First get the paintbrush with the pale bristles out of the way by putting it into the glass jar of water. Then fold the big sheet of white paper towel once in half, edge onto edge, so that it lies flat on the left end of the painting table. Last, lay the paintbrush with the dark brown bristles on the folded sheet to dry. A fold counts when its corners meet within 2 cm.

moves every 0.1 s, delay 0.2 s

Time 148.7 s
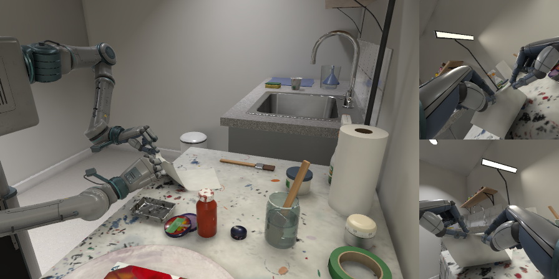C522 R452594446533530590570429498000t516541623i517554620m507533571r492529565l483531556e352583355 L450592461574565483436576512000t514459623i519448620m507467571r492471564l483469557e389522537

hold
hold
hold
hold
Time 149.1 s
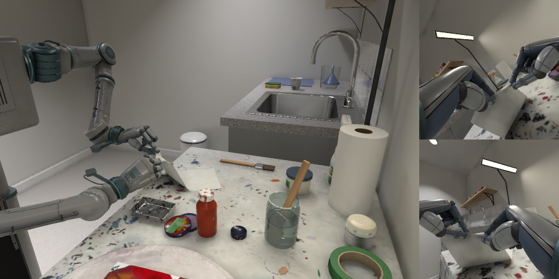C522 R452594446533530590570429498000t516541623i517554620m507533571r492529565l483531556e352583355 L450592461574565483436576512000t514459623i519448620m507467571r492471564l483469557e389522537

hold
hold
hold
hold
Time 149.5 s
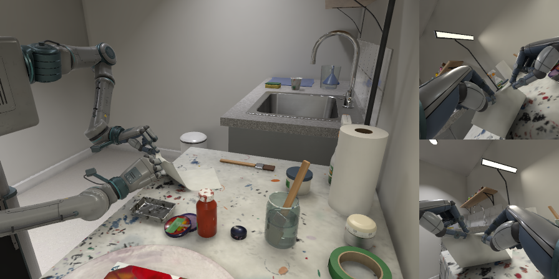C522 R452594446533530590570429498000t516541623i517554620m507533571r492529565l483531556e352583355 L450592461574565483436576512000t514459623i519448620m507467571r492471564l483469557e389522537

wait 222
R502499498 L501500501500499500500
R503499498500500502500 L503499500
R506498497500499503500 L506499499
R509497496499499505500 L508498498500499501500
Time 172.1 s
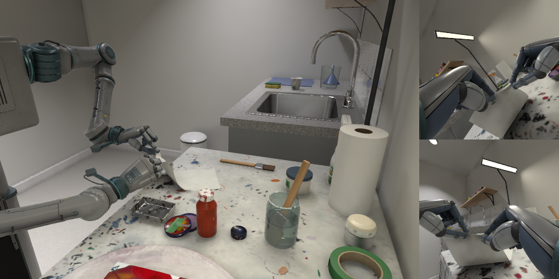C522 R453593446533530590570429498000t516541623i517554621m507533571r492529565l483531556e352583355 L450592461574565483436576512000t514459623i519448620m507467571r492471564l483469557e389522537

R513496495499499507500 L511496497500499503500
R514494494499499509500 L513495497499499504500
R515493494499499511500 L514494496499498505500
R516492494499498512500 L515493496499498506500
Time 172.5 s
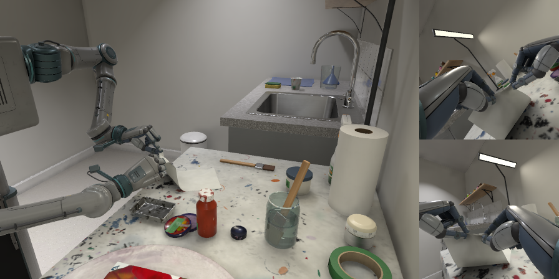C522 R456593445530533590575434499000t516541623i517554621m507533571r492529565l483531556e356580353 L454591460573567484434574511000t514459623i519448620m507467571r492471564l483469557e390522536

R516492493498498514500 L515493496499499508500
R515492494498499515500 L514493497499499509500
R514492495499499514500 L512493497499499509500
R512494495499499512500 L510494497499499508500
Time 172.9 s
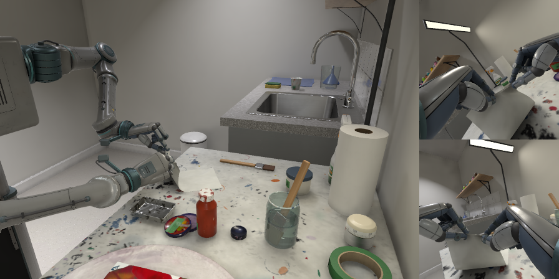C522 R462590443521539590586448502000t516541623i517554621m507533571r492529565l483531556e365572347 L460589458567573484427568509000t514459623i519448620m507467571r492471564l483469557e388522537

R508496496498500509500 L508496498500499506500
R505497496499500506500 L505498499500500504500
R503498497499500503500 L502499500
hold
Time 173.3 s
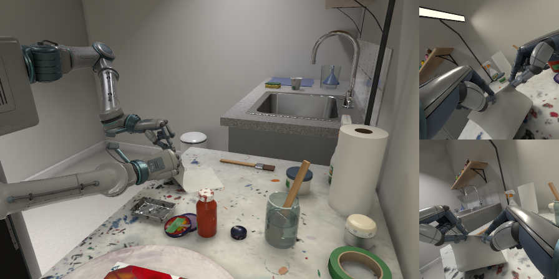C522 R466588442513543589593464503000t516541623i517554621m507533571r492529565l483531556e373560343 L464587456558580485420560507000t514459623i519448620m507467571r492471564l483469557e387522537

hold
hold
hold
hold
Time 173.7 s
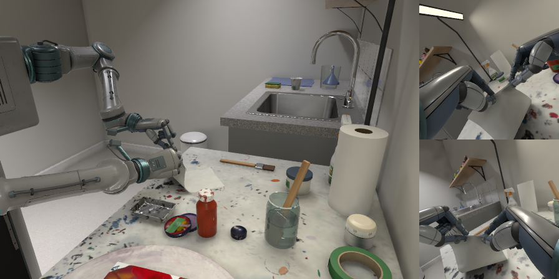C522 R467588441512544589594467504000t516541623i517554621m507533571r492529565l483531556e375558343 L465587456557581484419558507000t514459623i519448620m507467571r492471564l483469557e387522537

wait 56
R502499499500500501500 L502498501500500501500
R504498499 L504497501500500502500
R507495499499501502500 L507495502500500503500
R510492499499502504500 L510492502500501504500
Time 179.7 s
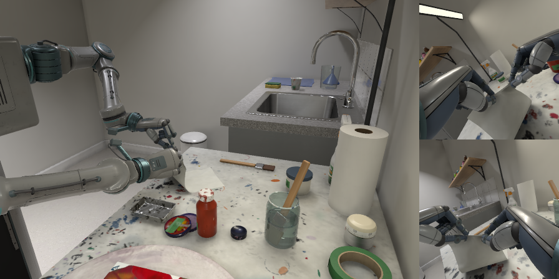C522 R467588442512544589594467504000t516541623i517554621m507533571r492529565l483531556e375558343 L465586456556581484418557507000t514459623i519448620m507467571r492471564l483469557e387522537

R513488500499502505500 L514488502499502505500
R515484500499502505500 L516484502499502506500
R517481499499503505500 L518481502499502507500
R518478499500503506500 L520478501499503508500
